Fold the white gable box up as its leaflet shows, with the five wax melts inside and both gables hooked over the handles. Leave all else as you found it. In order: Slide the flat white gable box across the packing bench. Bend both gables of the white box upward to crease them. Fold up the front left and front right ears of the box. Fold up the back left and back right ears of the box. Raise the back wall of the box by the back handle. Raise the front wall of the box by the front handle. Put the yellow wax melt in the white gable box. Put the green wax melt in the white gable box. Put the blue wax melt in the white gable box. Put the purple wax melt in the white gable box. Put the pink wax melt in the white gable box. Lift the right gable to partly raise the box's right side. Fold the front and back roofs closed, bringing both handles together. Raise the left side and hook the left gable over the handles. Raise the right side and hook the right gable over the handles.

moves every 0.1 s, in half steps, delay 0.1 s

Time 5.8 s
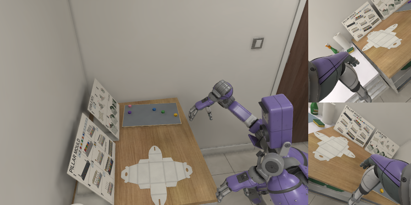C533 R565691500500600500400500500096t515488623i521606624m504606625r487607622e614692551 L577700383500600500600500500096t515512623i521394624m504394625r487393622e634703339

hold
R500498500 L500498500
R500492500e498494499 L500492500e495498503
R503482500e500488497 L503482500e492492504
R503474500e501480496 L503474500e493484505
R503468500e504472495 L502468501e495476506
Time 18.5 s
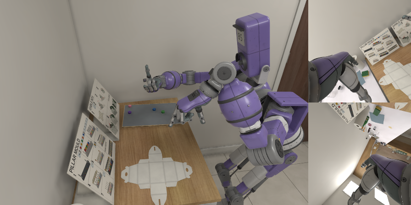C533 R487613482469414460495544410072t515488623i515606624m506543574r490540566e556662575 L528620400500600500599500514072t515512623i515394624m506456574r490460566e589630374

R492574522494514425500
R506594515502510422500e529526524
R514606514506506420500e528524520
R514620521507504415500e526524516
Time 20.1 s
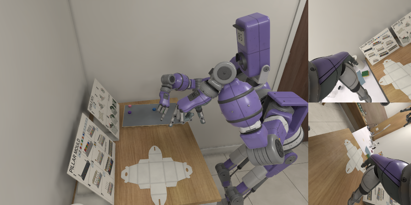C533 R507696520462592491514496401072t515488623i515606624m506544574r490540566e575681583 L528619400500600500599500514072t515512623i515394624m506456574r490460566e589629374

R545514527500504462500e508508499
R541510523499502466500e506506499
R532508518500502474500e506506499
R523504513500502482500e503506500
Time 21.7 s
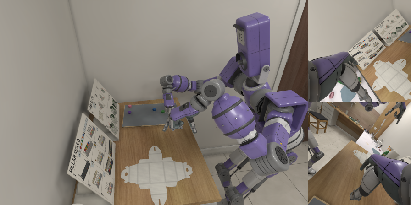C533 R522704528501600491507491401049t515502624i516589623m506544574r490540566e578685583 L522640413499600501599501487072t515512623i515394624m506456574r490460566e592637371

R500514500t501511483i501489486 L476588558502536501500e487552510
R500516500t501510487i501490492 L476590558502536501500
R500516500t501511493i501490498 L475590557503536503500
R500514500t500511498i501489500 L476588558503536503500
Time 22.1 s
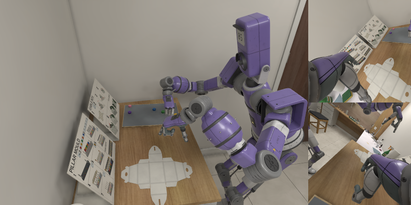C533 R522707528501600491507491401028t517516608i516574608m506544574r490540566e579686583 L517659425499600502592502461072t515512623i515394624m506456574r490460566e590648373

R500514500t501511499i501494499 L476588555502534501500
R500514500t500504500i500499499 L475590557502536501500
R500514500t500501498i501495497m500500499r500500499 L473592558502536501500
R500514500t500496500i500498501m500501500r500499500 L476590558500536503500
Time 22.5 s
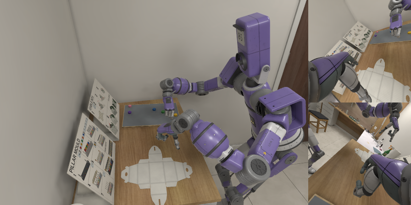C533 R522711528501600491507491401013t517527606i517566607m506543574r490541566e581687583 L511681439499600503576503435072t515512623i515394624m506456574r490460566e584661380

R500514500t500501500i500499501m500500501 L477586556500534503500
R500514500i500500501m500500501r500500501 L476590558502536501500
R500514500t501509497i502491496m500500498r500501498 L475590557502536501500
R500516500t500501500i500500499m500500499r500501500 L475590557500534503500
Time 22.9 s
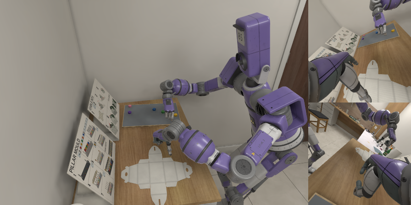C533 R522713528501600491507491401012t517527606i518565608m506544574r490540566e581688583 L506698450499600505558505419072t515512623i515394624m506456574r490460566e580668387

R500516500t500500501i499502501m500500501 L477586554500532503500
R500514500m500500501 L479586548500530503500e475524557
R500514500 L483580540500526503500
R500514500 L487570528500518503500
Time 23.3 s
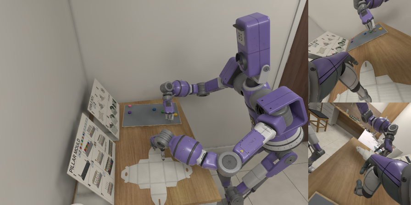C533 R522716528501600491507491401010t517529607i518565608m506544574r490541566e582689582 L501717462499600505538505407072t515512623i515394624m506456574r490460566e574675400

R500514500 L495558516502510501500
R500512500 L498540506
R501508498 L499522502
hold
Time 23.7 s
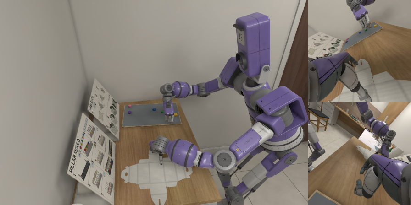C533 R522719528501600491507491401011t517529607i517565608m506544574r490541566e583690582 L500728465499600506531506405072t515512623i515394624m506456574r490460566e572679407

hold
hold
L501514498
L501526498
L501526498
